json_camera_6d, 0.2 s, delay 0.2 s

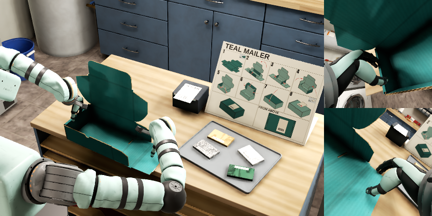R -19 155 1677, -29 75 59, 44 -44 78, 55, tips 13 5 104, 18 74 105, 3 73 105. L -331 28 1734, -15 81 57, -21 54 -82, 43, tips 13 -12 104, 18 -71 106, 3 -66 105. Base. Camera 1178, -2 -79 -62
{"right": {"position": [-0.019, 0.155, 1.677], "rotation": [-0.849, -0.489, 0.201, 0.440, -0.443, 0.781], "gripper": 0.055, "thumb": [0.013, 0.005, 0.104], "index": [0.018, 0.074, 0.105], "middle": [0.003, 0.073, 0.105]}, "left": {"position": [-0.331, 0.028, 1.734], "rotation": [0.967, 0.241, -0.086, -0.207, 0.539, -0.816], "gripper": 0.043, "thumb": [0.013, -0.012, 0.104], "index": [0.018, -0.071, 0.106], "middle": [0.003, -0.066, 0.105]}, "base": [0.000, 0.000, 0.000]}

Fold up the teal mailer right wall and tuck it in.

{"right": {"position": [-0.015, 0.144, 1.674], "rotation": [-0.838, -0.508, 0.197, 0.444, -0.427, 0.788], "gripper": 0.059, "thumb": [0.013, 0.003, 0.104], "index": [0.018, 0.076, 0.105], "middle": [0.002, 0.073, 0.106]}, "left": {"position": [-0.331, 0.015, 1.723], "rotation": [0.950, 0.280, -0.135, -0.266, 0.506, -0.821], "gripper": 0.029, "thumb": [0.013, -0.017, 0.104], "index": [0.018, -0.057, 0.106], "middle": [0.003, -0.059, 0.105]}, "base": [0.000, 0.000, 0.000]}
